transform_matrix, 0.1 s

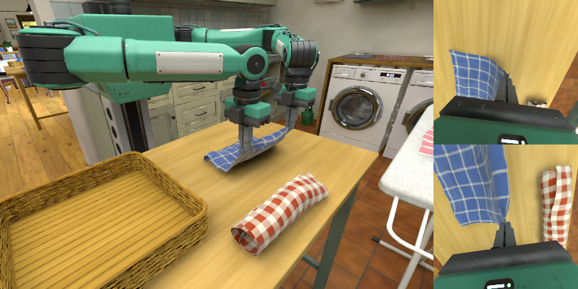R 652 21 110, 0 -1 -100, 100 -1 0, 2. L 658 230 109, -1 0 -100, 100 -1 -1, 2. Base. Camera 985 -371 380, -67 59 -46, 67 74 -3
right matrix: 0.011 1.000 -0.001 0.652 1.000 -0.011 -0.008 0.021 -0.008 0.000 -1.000 0.110; gripper: 0.002
left matrix: 0.007 1.000 -0.010 0.658 1.000 -0.007 -0.001 0.230 -0.001 -0.010 -1.000 0.109; gripper: 0.002
base: 0.000 0.000 0.000

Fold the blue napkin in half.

right matrix: 0.011 1.000 0.005 0.679 1.000 -0.011 -0.007 0.021 -0.007 0.005 -1.000 0.108; gripper: 0.000
left matrix: 0.007 1.000 -0.003 0.685 1.000 -0.007 0.000 0.230 0.000 -0.003 -1.000 0.108; gripper: 0.001
